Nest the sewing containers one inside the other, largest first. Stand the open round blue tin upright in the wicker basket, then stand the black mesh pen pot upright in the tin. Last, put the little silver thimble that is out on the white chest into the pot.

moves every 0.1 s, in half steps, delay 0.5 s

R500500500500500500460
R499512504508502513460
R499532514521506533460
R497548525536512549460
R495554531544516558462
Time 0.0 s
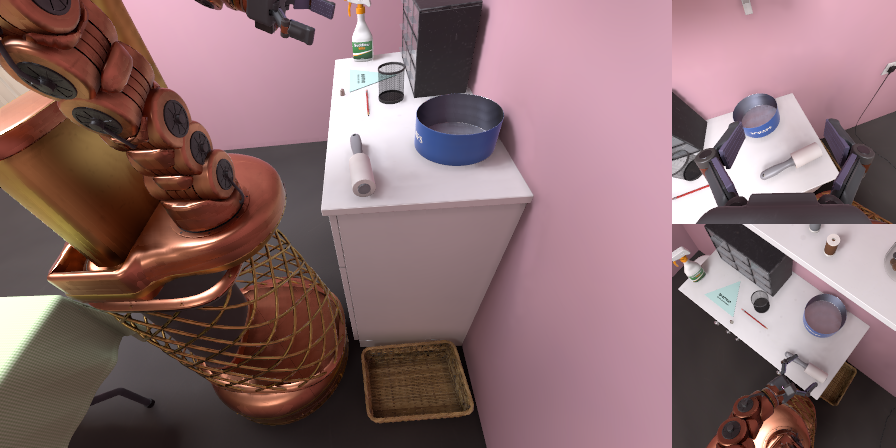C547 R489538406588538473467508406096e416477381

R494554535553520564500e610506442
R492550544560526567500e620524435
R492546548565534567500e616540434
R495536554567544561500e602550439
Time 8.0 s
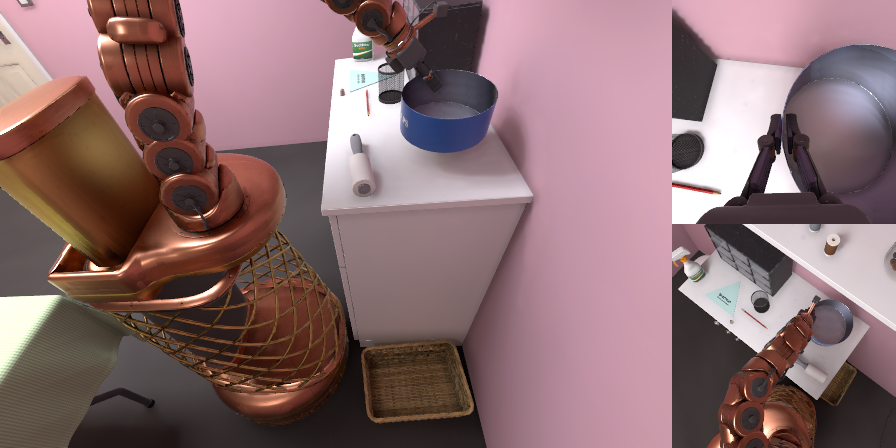C547 R547583436562578510514501401006e455504430

R503498480
R501496458496500499500
R501496431494500498500
R501498414493500500500
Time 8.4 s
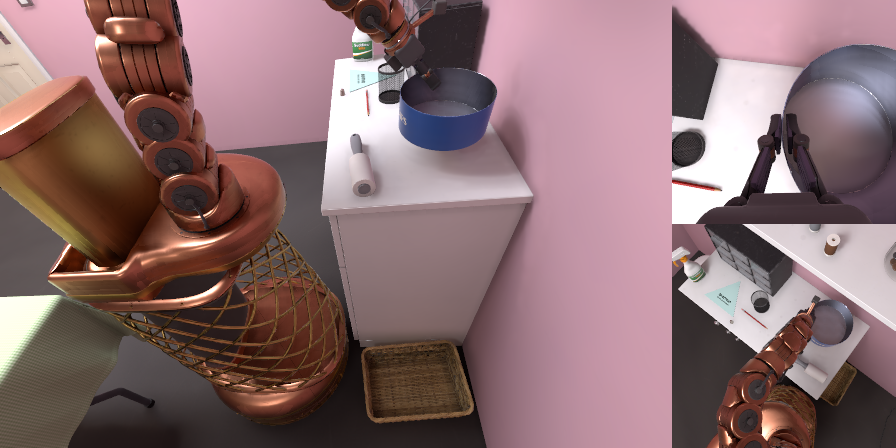C547 R546582436562578509514500401005e454505431

R503500395493500500500
R502498390493500500500
R500496388493500500500
R500496386493500500500
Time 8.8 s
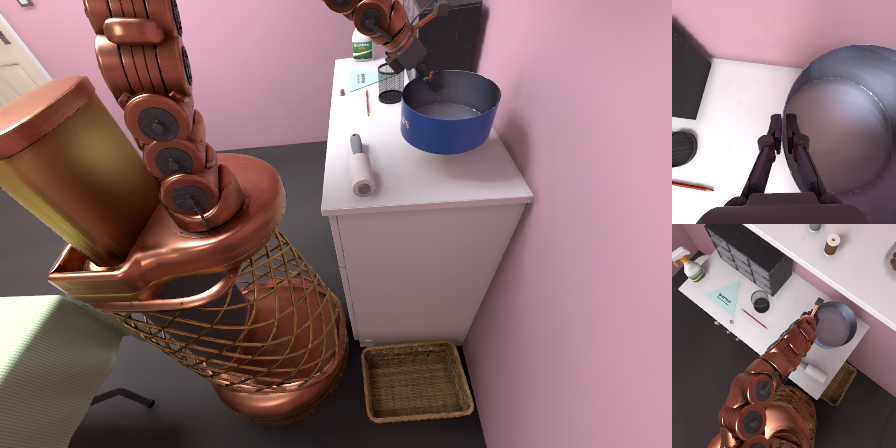C547 R547582428563577509515499401005e457501426

R500496386493500500500
R499496387493498500500
R494496386
R493500385496496499500
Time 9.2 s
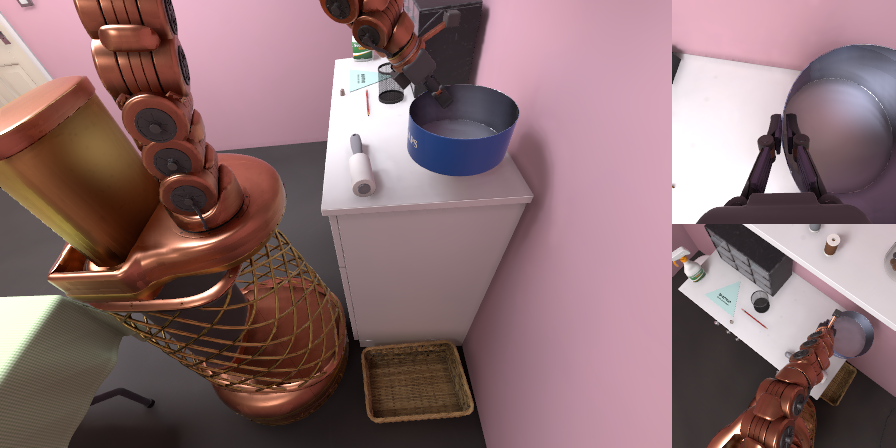C547 R547582406562578507516496401005e464492405

R489508390497494500500
R488518392497494500500
R485530395497496500500
R486544401497496500500
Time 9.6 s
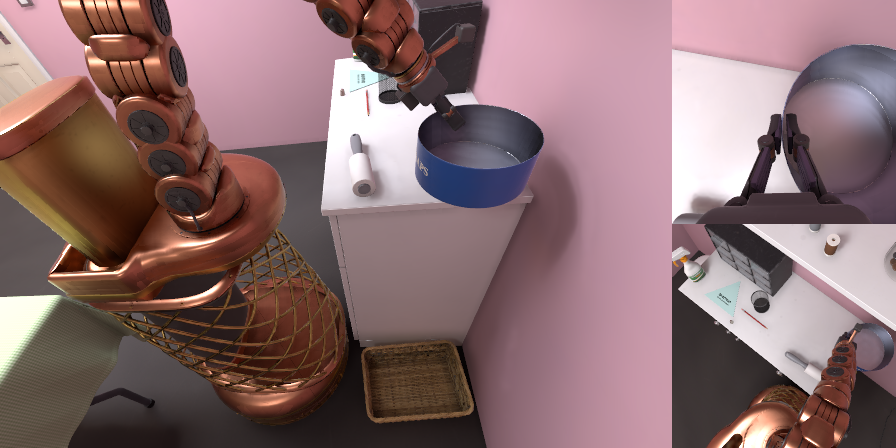C547 R547582383563578505517493402005e467488380

R486556408497496500500
R486566415496494499500
R486576425496494499500
R487584433497496500500
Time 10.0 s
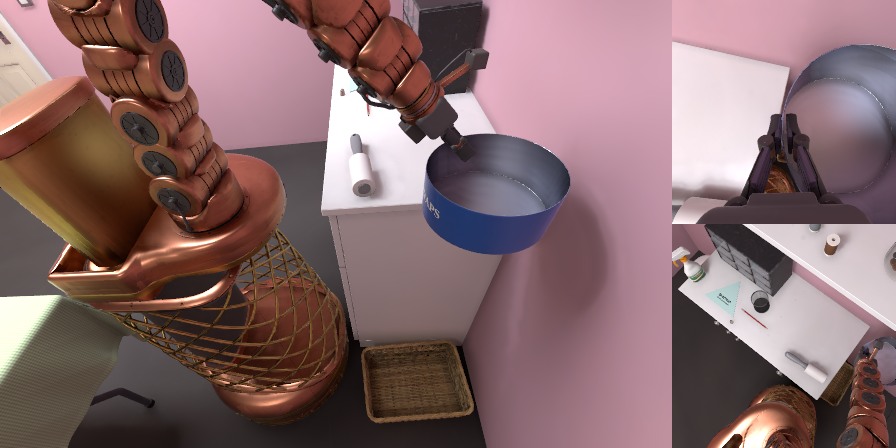C547 R545586360562578509522493403005e467491352

R488586442497496500500
R488586449497496500500
R490576460
R493566470497498500500
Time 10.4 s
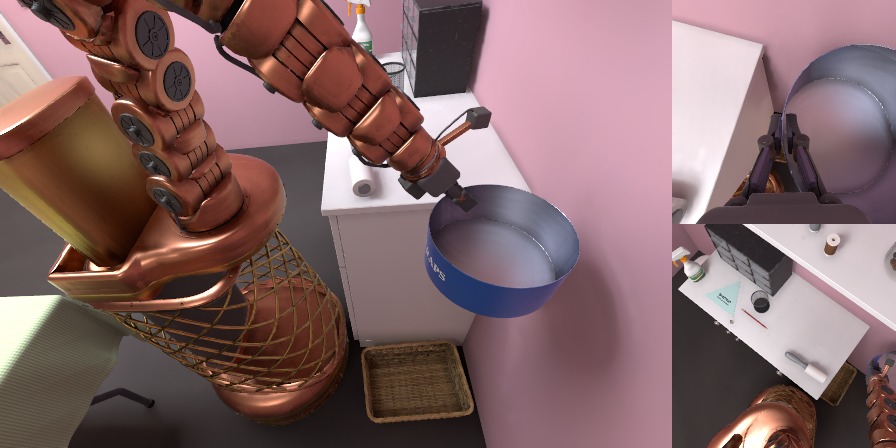C547 R542600342562577512527493404005e466504327

R494548481
R494534488497498500500
R496516495
hold
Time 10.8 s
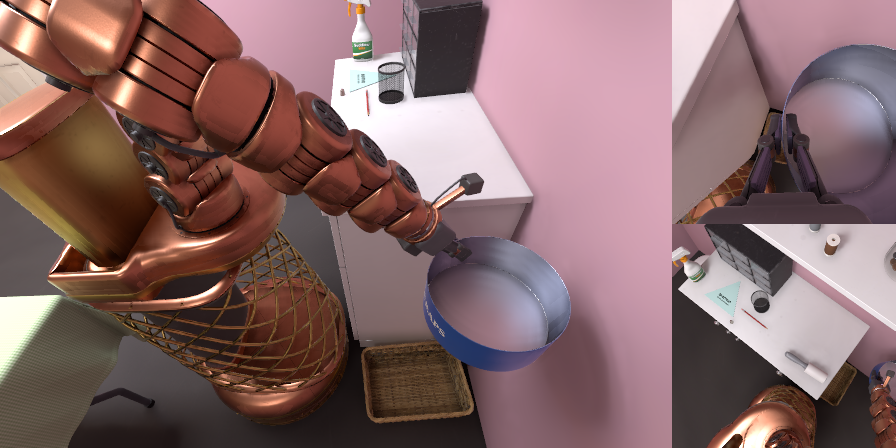C547 R540618331562577514530493405005e464523309

hold
hold
hold
hold
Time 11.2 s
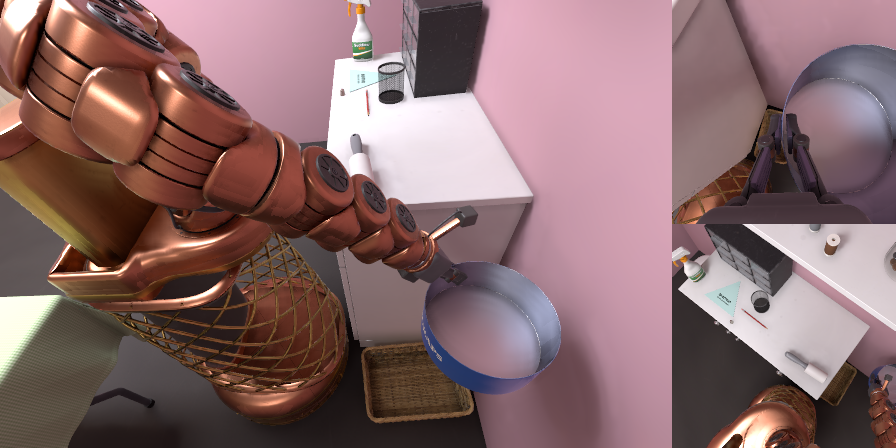C547 R539626328561578514531493405005e464531305

R498502499
R498508499e500508500
R500516500e500516503
R499524502e499522504
R499530502e498532503
R500536500e497538500
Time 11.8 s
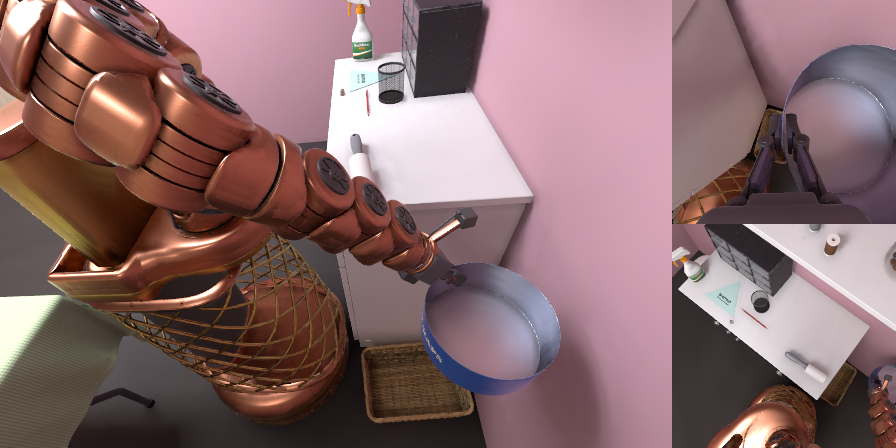C547 R539626328561578514531493405005e464532305

R500544500e497546498
R498548499e498550496
R498542499e498544499
R500536500e497538500
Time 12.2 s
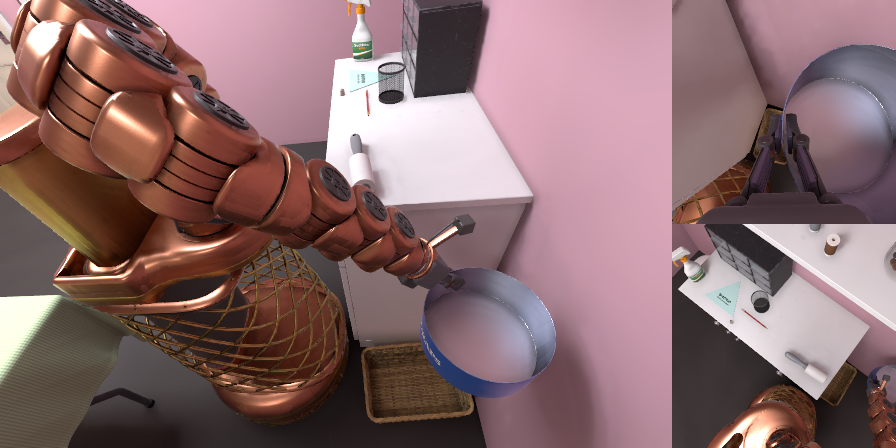C547 R539632328561578514531493405005e464536305

R500532500e499534502
R500534500e499534502
R498534499e497534500
R498534499e497536500
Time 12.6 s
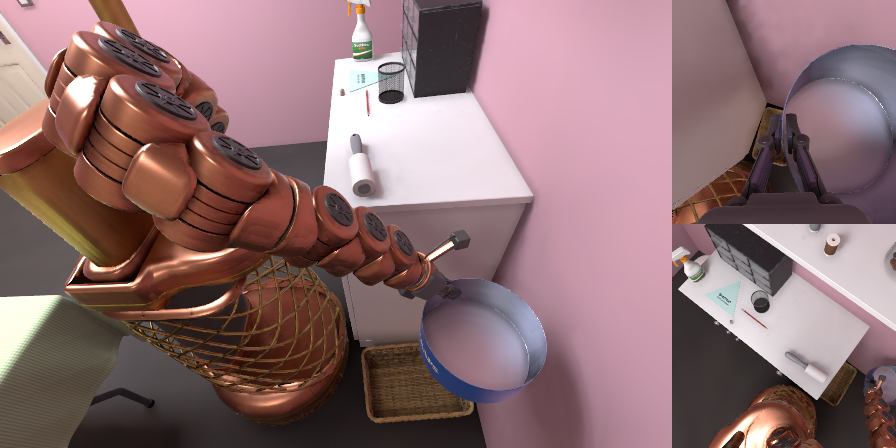C547 R539642328561578514531493405005e464546304

R500534500e496536502
R500538500e499540502
R499538502e497540500
R500534500e497536500
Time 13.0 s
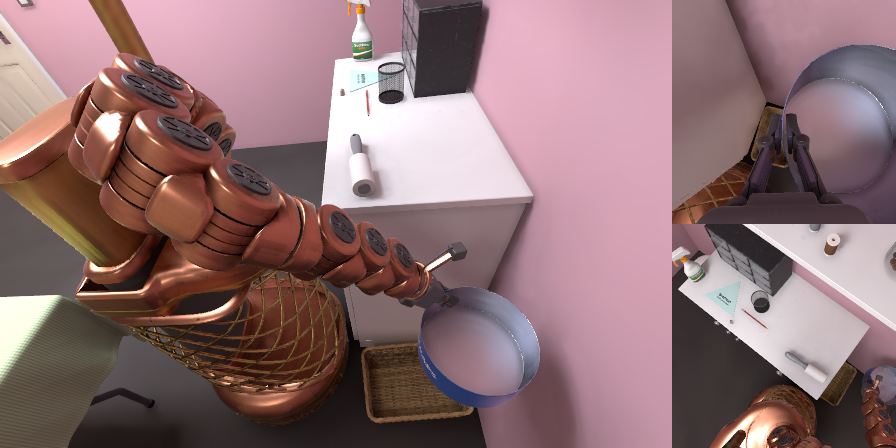C547 R539649328561578514531493405005e464554304

R500534500e499534502
R498534499e499534502
R498530499e496532502
R500532500e496534502
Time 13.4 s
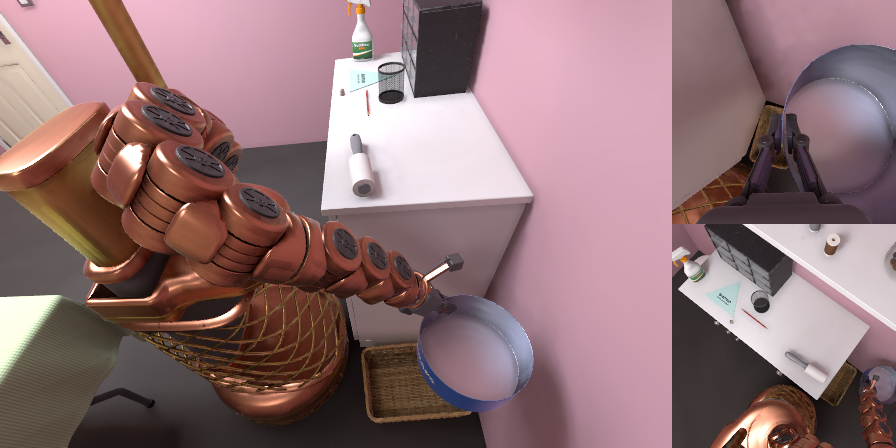C547 R539657328561578514531493405005e464562304

R500536500e499538502
R500538500e497540500
R498538499e497540500
R499538502e497540500
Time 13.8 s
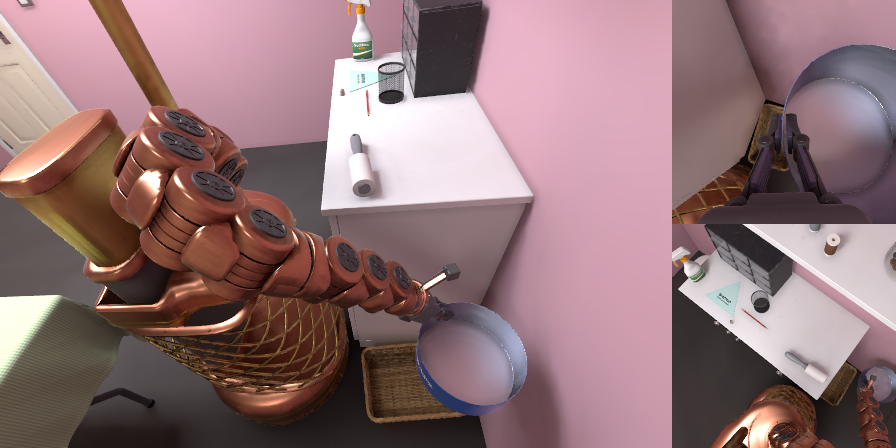C547 R539664328561578514531493405005e464569304

R499536502e499536502
R500532500e499532502
R498530499e498530503
R498534499e497536500
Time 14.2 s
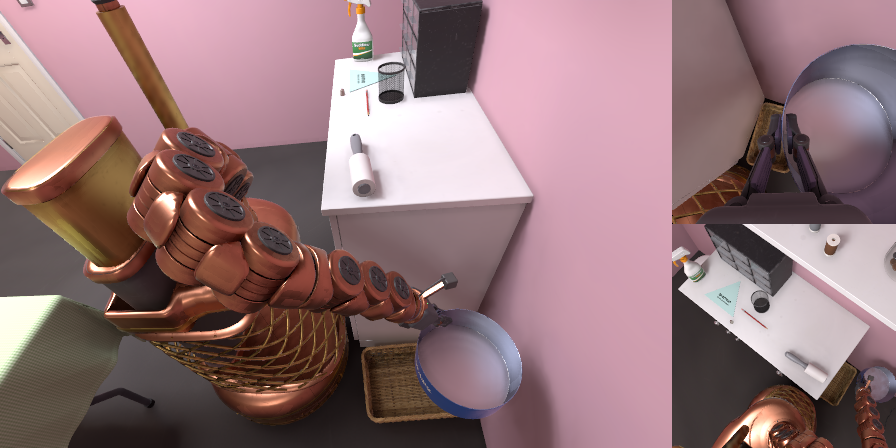C547 R539673328561578514531493405005e464578304

R500538500e497540500
R500538500e497540500
R500534500e497536500
R500534500e497534500
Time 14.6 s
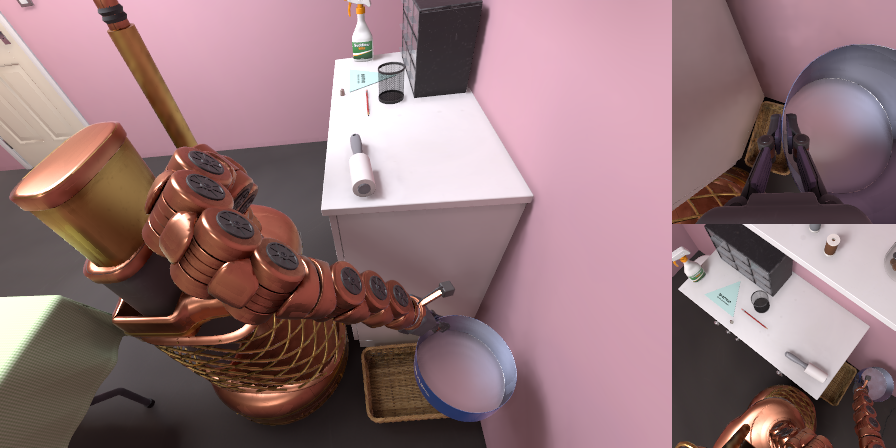C547 R539680328561578514531493405005e464585304

R500530500e499532502
R500530500e496532502
R498532499e496534502
R498536499e499536502
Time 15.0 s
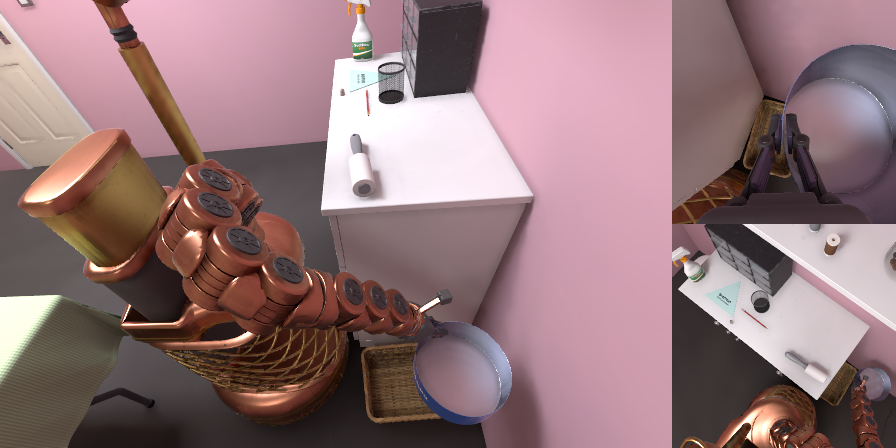C547 R539688328561578514531493405005e464593304

R500536500e499538502
R500536500e499538502
R500536500e497538500
R500536500e497538500
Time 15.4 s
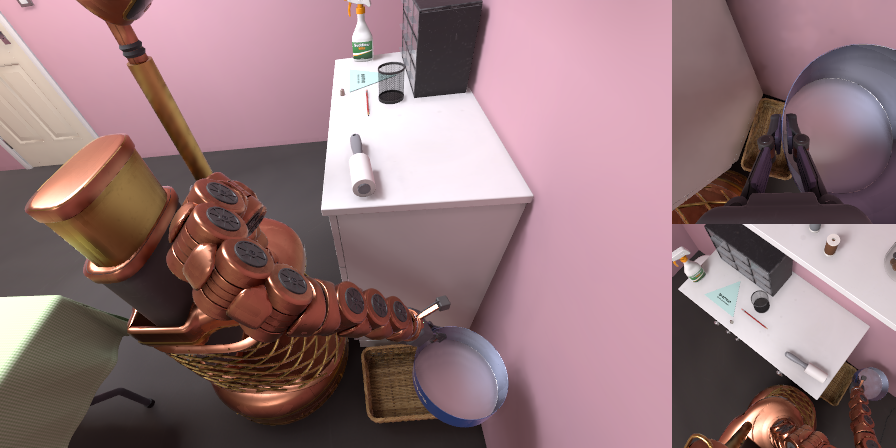C547 R539695328561578514531493405005e464600304

R500534500e497536500
R497532500e498532503
R498528499e498528503
R500520500e498522506
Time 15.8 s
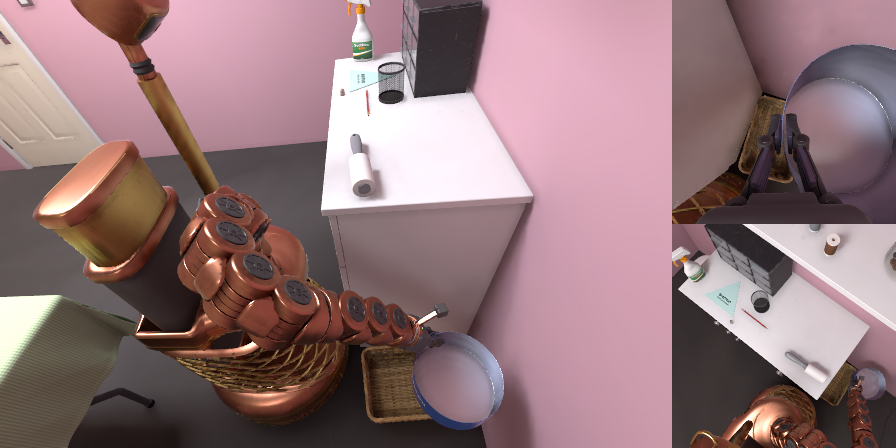C547 R539703328561578514531493405005e464608304

R500512500e496514505
hold
hold
hold
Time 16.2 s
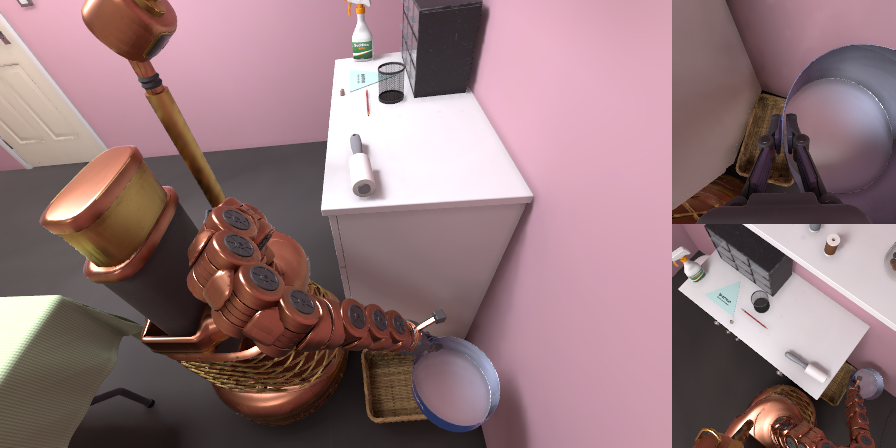C547 R539711328561578514531493405005e464615304

hold
R502518504
R506540509496498499500
R509568514496496499500
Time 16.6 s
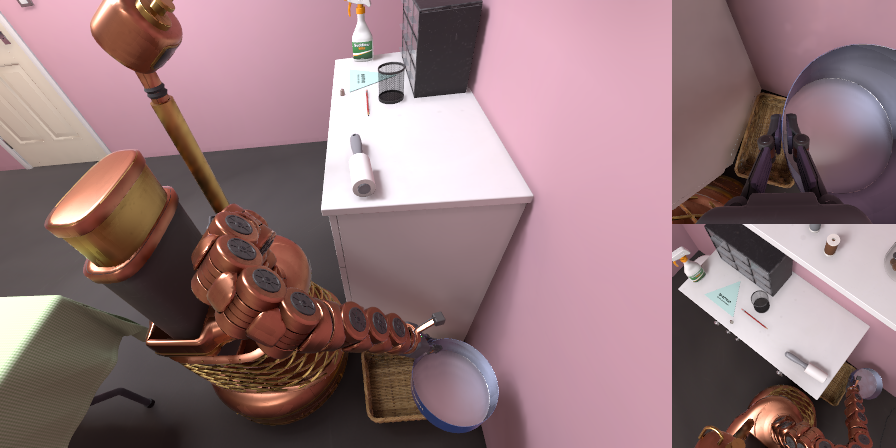C547 R539712328561578514531493405005e464617305

R510586517498496499500
R511598518498496499500
R511600518496496499500
R505588516
R498576516496498499500
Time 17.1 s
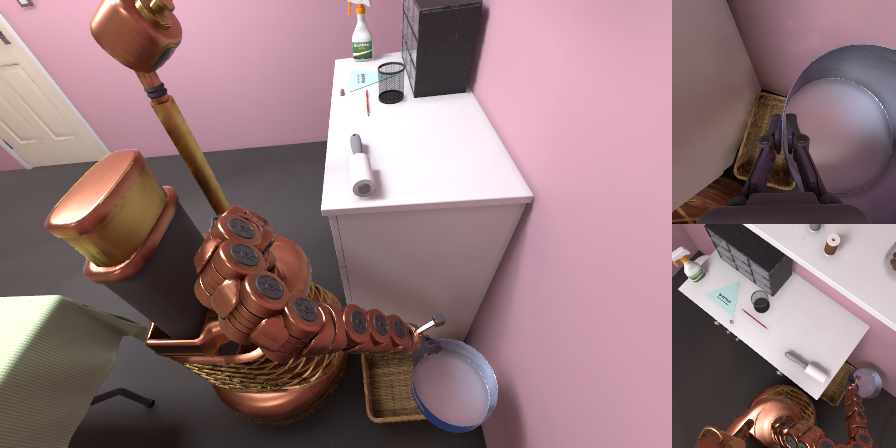C547 R540718329561578515532492406005e466626303

R495566516
R487568518497494500500
R480566517498492499500
R475554517498486499500
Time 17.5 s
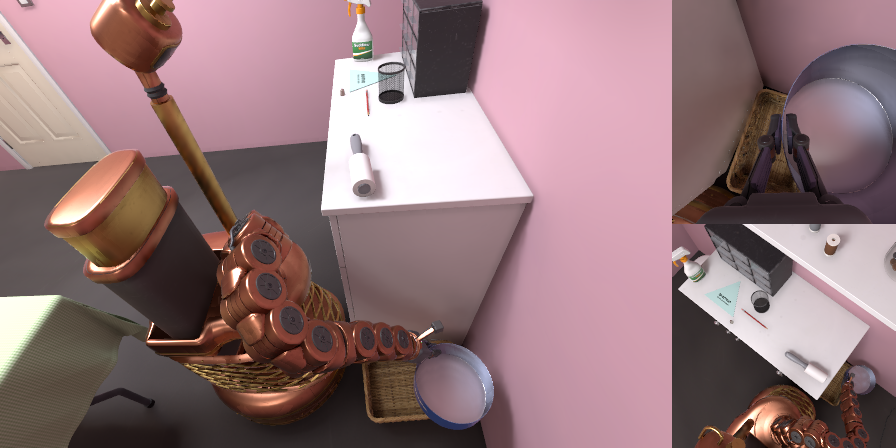C547 R542739333561578517536493407005e469647304

R476536512498484499500
R478526506500482500500
R476528505500480500500
R471528509497472500500
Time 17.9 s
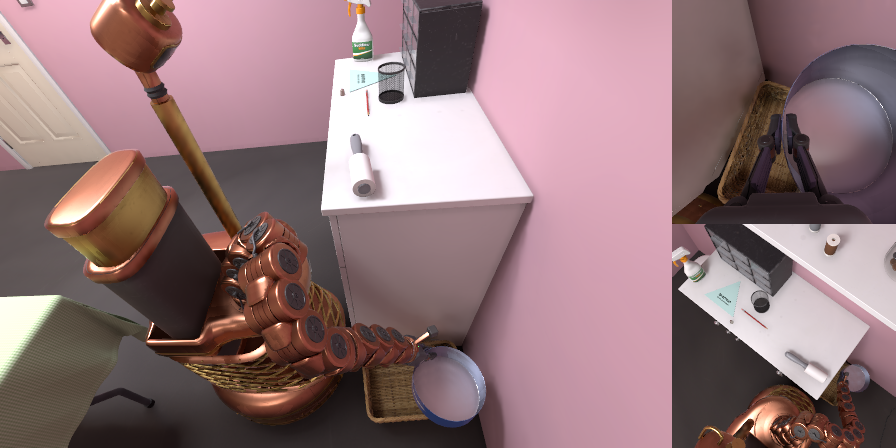C547 R540754337560578519540492409005e473657305

R467526511497470500500
R459524512497468500500
R453524513498466499500
R450526510498464499500
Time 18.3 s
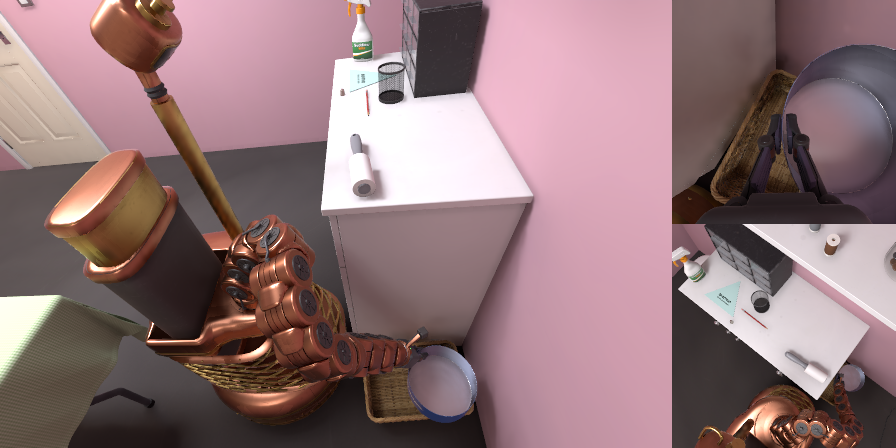C547 R535761340557578527551492414005e476661303

R453532510498466499500
R457546508497474498500
R467558508497484498500
R482568501
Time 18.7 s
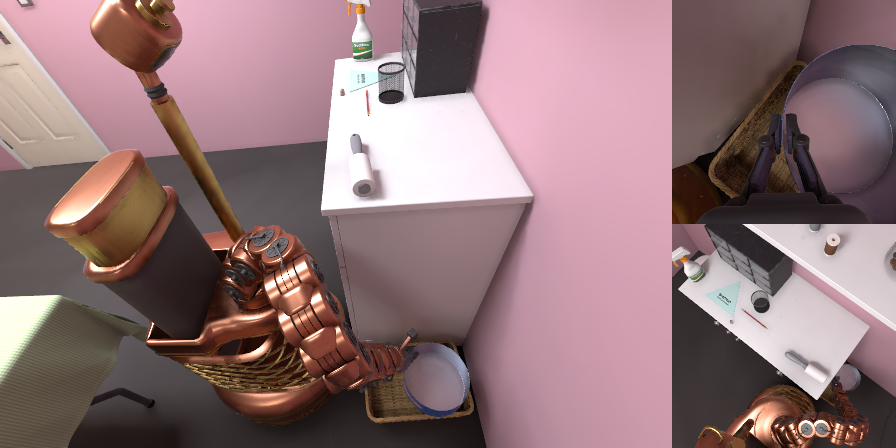C547 R527767343549578539569492428005e486662301

R491576498
R494578498498500499500
R498578496
R501578496
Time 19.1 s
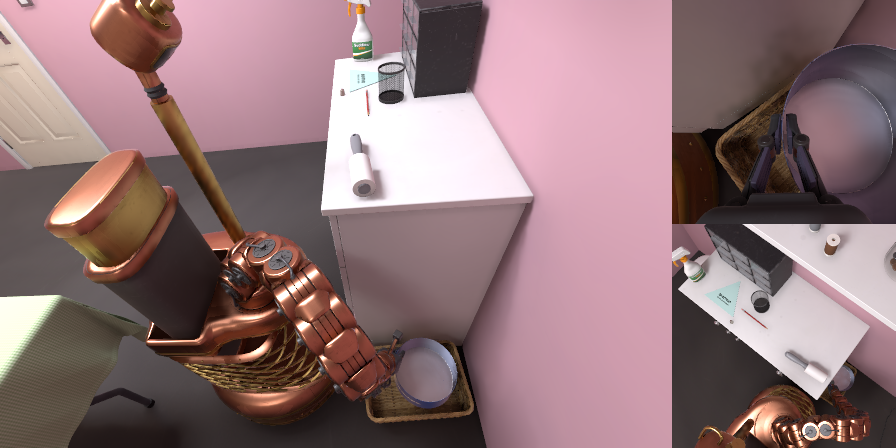C547 R518776346540578549583492445005e490670300

R500576497
R502568494
R498560496
R502542494
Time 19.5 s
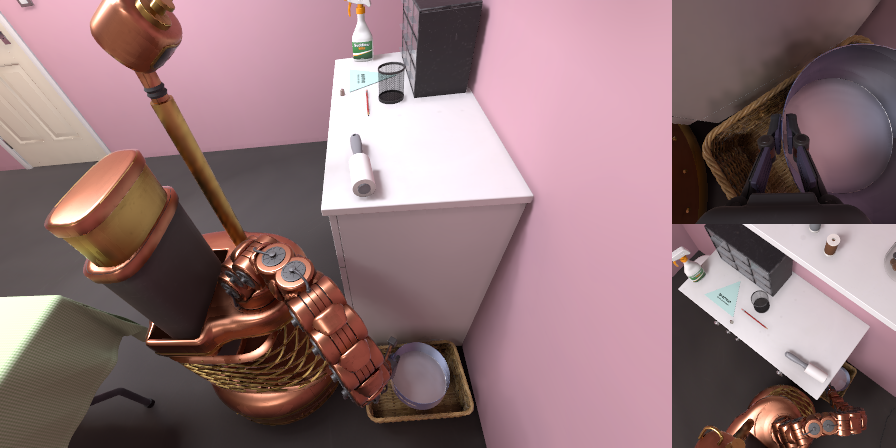C547 R516792346538578550585493447005e493687302

R500528497
R500518497
R500512497e498510509
R502504497e500504507
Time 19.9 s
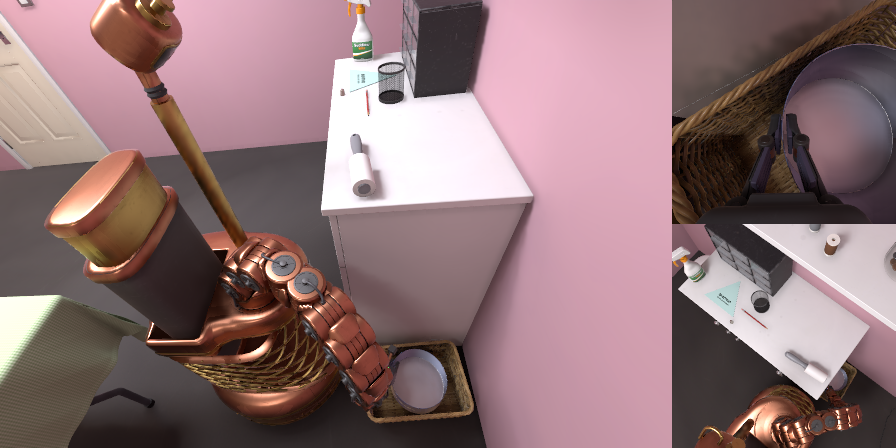C547 R516808346538578550585493447005e494701305

Re501502506
hold
hold
R500498500498500499500
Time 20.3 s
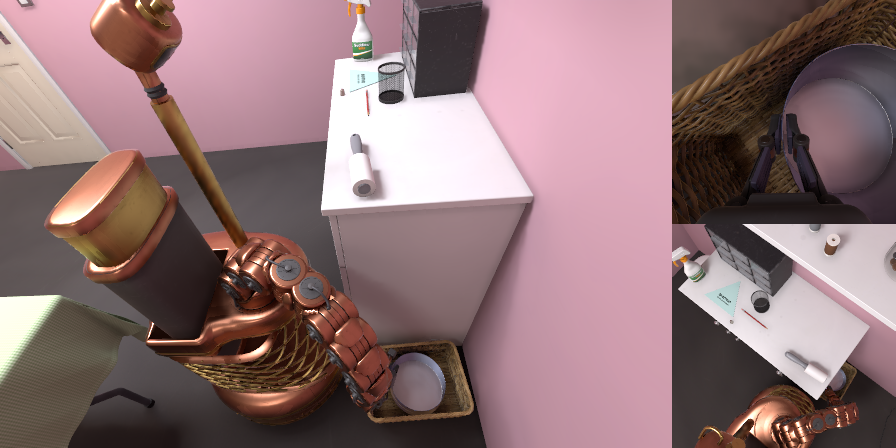C547 R515814346538578550584493447005e494706307

hold
hold
hold
R501500498500500500520
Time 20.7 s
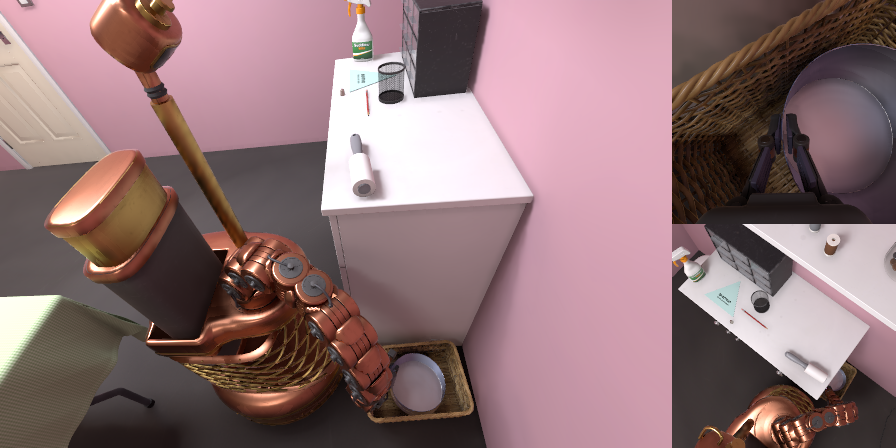C547 R516814346538578550584493447005e494706307

hold
hold
hold
hold
hold
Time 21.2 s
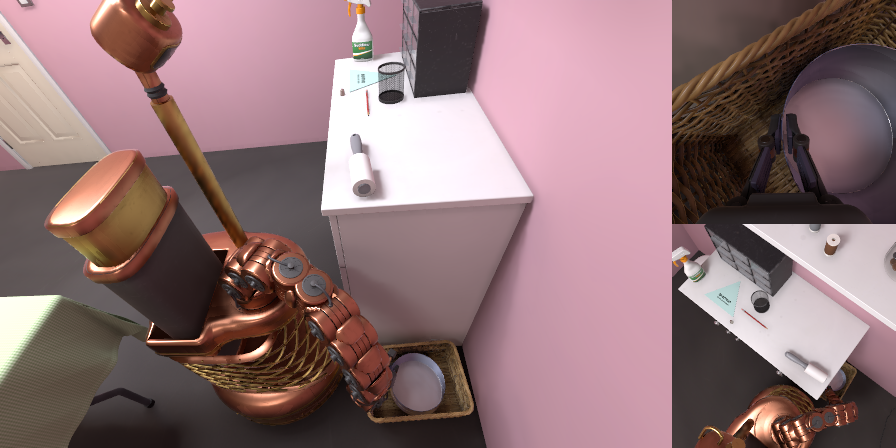C547 R515814346538578550584493447005e494705307

hold
R500486500
R501468498500500497500
R501442498
